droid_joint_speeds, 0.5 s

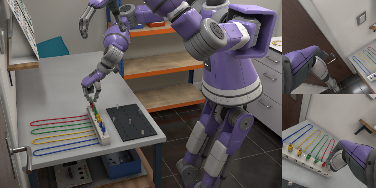R joints 92 43 -104 103 37 -63 86, 517 -150 86, 0 0 -100, 99 -11 0, 0, tips 15 36 124, 16 55 124, 6 45 63, -10 43 55. L joints 110 37 -48 85 63 -108 35, 535 209 496, 0 0 -100, -100 0 0, 96, tips 15 12 123, 21 -106 124, 4 -106 125, -13 -107 122. Torso joints 516. Base. Camera 765 1157 773, -31 -84 -45, -94 35 -1

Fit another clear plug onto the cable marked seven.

[0.02, 0.01, 0.01, 0.03, 0.02, -0.02, -0.01, 1.00, 0.000, 0.000, 0.000, 0.000, 0.000, 0.000, 0.000, 0.000, 0.000, 0.000, 0.000, 0.000, 0.00, 0.00, 0.00, 0.01, 0.00, 0.00, 0.00, 0.00, 0.000, 0.000, 0.000, 0.000, 0.000, 0.000, 0.000, 0.000, 0.000, 0.000, 0.000, 0.000, 0.000, 0.000, 0.000, 0.000]
